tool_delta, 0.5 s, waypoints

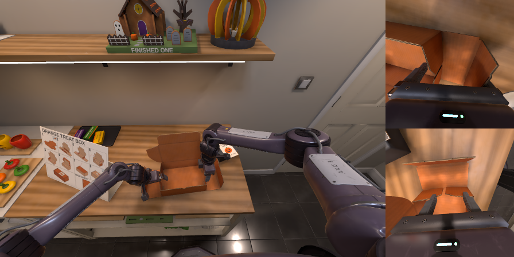R 69 706 362, -2 100 -3, 14 -2 -99, 65. L -198 756 340, 18 94 29, -96 23 -14, 110. Base. Head -7 46. Camera 785, 0 72 70, 100 0 0

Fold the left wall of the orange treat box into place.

R501500508498500499501 L495488483507500499500 B500500500
